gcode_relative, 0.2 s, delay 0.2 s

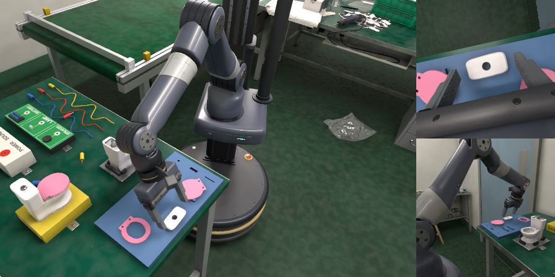R 618 -64 857, 15 38 -91, 93 -36 0, 84. Base. Camera 1012 57 1513, -71 -8 -69, -17 98 6

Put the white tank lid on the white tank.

G91 G1 X-0.9 Y0.0 Z-6.5
